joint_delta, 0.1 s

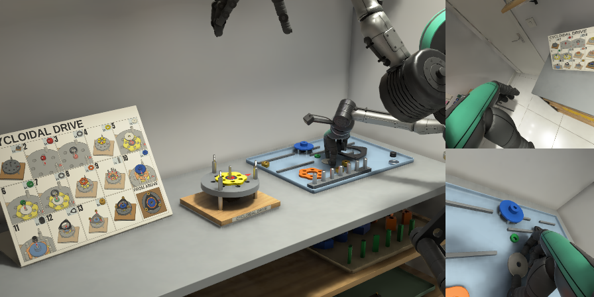R joints -22 25 37 100 0 -76 67, 239 -631 802, 1 -1 -100, -1 -100 1, 23, tips 16 20 107, 17 73 108, 6 44 67, -10 40 59, -21 40 54. L joints 98 27 -38 79 52 -115 30, 540 188 1366, 0 1 -100, -100 0 0, 96, tips 15 12 123, 21 -106 124, 4 -106 125, -13 -107 122, -28 -104 102. Torso joints 328. Base. Camera 624 1385 1572, -2 -94 -34, -100 3 0

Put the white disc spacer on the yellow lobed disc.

R500500500499500501500485t500505499i501495499m500500497r500501498l500501498 B500500500
